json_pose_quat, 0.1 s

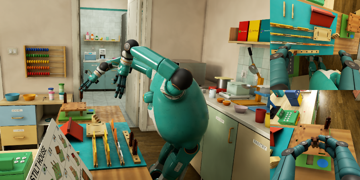R 625 -173 194, 68 21 -71, 29 -96 0, 14, tips 0 -16 145, 12 16 146, -12 16 146. L 366 318 316, 30 -23 -92, 16 -94 29, 126, tips 0 75 145, 12 -73 147, -12 -73 147. Base. Camera 340 1560 578, -6 -98 -21, -100 5 3
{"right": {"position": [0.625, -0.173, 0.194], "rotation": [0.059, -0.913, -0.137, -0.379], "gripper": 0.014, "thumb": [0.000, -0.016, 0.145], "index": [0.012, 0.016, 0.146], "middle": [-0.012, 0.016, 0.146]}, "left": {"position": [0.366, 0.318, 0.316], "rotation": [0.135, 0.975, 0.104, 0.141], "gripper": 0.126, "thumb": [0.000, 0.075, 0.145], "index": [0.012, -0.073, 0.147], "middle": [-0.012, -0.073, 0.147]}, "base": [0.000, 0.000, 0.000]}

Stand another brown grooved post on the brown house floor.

{"right": {"position": [0.653, -0.210, 0.187], "rotation": [0.036, -0.920, -0.081, -0.382], "gripper": 0.001, "thumb": [0.000, -0.002, 0.139], "index": [0.012, 0.005, 0.142], "middle": [-0.012, 0.004, 0.142]}, "left": {"rotation": [0.135, 0.975, 0.104, 0.142], "index": [0.012, -0.074, 0.147], "middle": [-0.012, -0.074, 0.147]}}
